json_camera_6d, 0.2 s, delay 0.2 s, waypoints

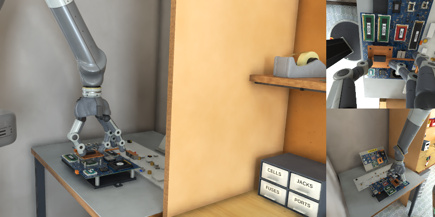R -233 131 1092, -4 98 18, 81 -8 58, 44, tips 0 -34 176, 30 95 176, 0 33 178, -30 95 176. Base. Camera 437, 4 -98 -18
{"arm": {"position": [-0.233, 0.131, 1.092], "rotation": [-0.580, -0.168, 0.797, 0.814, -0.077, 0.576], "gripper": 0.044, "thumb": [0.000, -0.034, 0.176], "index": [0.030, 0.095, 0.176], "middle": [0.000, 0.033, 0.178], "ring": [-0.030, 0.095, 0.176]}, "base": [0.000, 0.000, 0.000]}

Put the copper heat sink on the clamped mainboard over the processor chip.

{"arm": {"position": [-0.233, 0.133, 1.093], "rotation": [-0.581, -0.168, 0.796, 0.813, -0.078, 0.577], "gripper": 0.029, "thumb": [0.000, -0.005, 0.165], "index": [0.030, 0.094, 0.176], "middle": [0.000, -0.010, 0.159], "ring": [-0.030, 0.095, 0.176]}, "base": [0.000, 0.000, 0.001]}
